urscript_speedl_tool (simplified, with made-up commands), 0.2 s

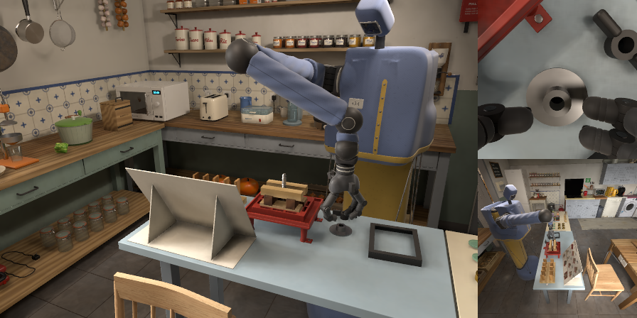R 352 628 1128, 0 100 0, 94 0 35, 43, tips 0 -34 159, 15 32 160, -15 32 160. Base. Camera 1520, -1 33 94, 100 3 0

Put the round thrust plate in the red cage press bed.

speedl(in_tool([0.001, -0.004, 0.083, 0.00, 0.00, 0.00]), a=5)
rq_move(184)
set_thumb([0.000, 0.000, 0.000])
set_index([0.000, 0.000, 0.000])
set_middle([0.000, 0.000, 0.000])
set_base([0.000, 0.000, 0.00])
